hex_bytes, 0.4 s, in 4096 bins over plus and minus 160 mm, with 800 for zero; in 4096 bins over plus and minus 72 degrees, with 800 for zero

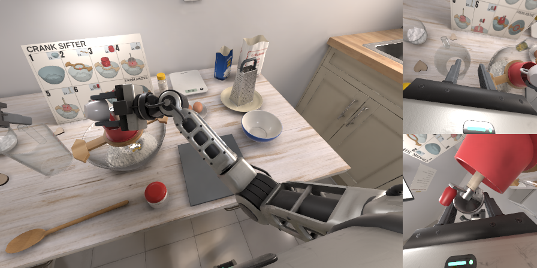R -270 298 332, -98 18 9, 8 74 -66, 58. L -455 291 284, -11 78 61, 98 0 18, 40. Base. Head -16 50. Camera 520, 0 76 64, 100 0 0

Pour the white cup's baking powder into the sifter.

8207C37E58EB7FD8B7902800800800800800800A36800800800800800
